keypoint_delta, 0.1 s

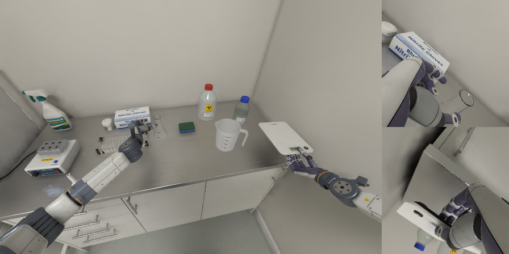R 485 531 423, -15 -22 96, -3 97 22, 8, tips 16 34 124, 19 57 125, 3 57 125, -12 56 121, -27 52 108. L -214 496 585, 55 26 79, 82 0 -57, 38, tips 15 -11 125, 15 -83 126, 6 -44 75, -10 -40 66, -22 -39 60. Base. Camera 636, 0 67 74, 100 0 0

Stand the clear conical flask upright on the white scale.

R480464505502506502503490499t505538480i500478490m501489495r500499500l500500500 L499499498505500498497500504t500500500i500500500m500500500r500500500l500500500 B500500500
